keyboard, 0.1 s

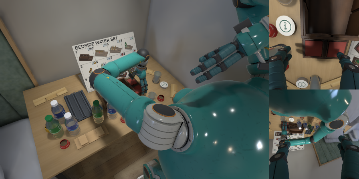R 208 250 325, -62 78 9, -46 -28 -84, 126, tips 0 -75 146, 12 74 147, -12 74 147. L 86 712 678, 0 100 1, -54 0 84, 126, tips 0 72 146, 12 -71 147, -12 -70 147. Base. Camera 775, 6 75 66, 100 -9 0

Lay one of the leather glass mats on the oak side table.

L> f6 x22 thumb 0 -2 0 index 0 2 0 middle 0 2 0
